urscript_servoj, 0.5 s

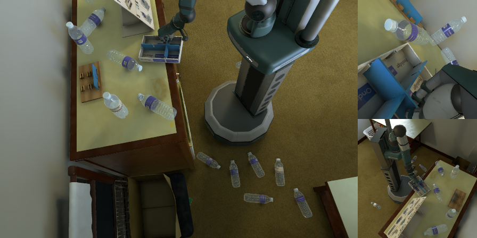R joints 46 35 140 -35 -15, 360 -297 1006, -5 -17 -98, 83 -55 5, 0, tips 16 39 124, 21 54 125, 4 53 125. Torso joints 815. Base. Camera 615 507 2001, -8 -36 -93, -86 49 -12
servoj([0.7953, 0.6059, 2.4362, -0.6162, -0.2592])
rq_move(255)
set_thumb([0.016, 0.039, 0.124])
set_index([0.021, 0.054, 0.125])
set_middle([0.004, 0.053, 0.125])
set_torso([0.815])
set_base([0.000, 0.000, 0.0000])

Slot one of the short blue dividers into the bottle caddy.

servoj([0.7961, 0.6170, 2.4327, -0.6253, -0.2598])
rq_move(228)
set_thumb([0.016, 0.031, 0.124])
set_index([0.022, 0.063, 0.126])
set_middle([0.004, 0.060, 0.126])
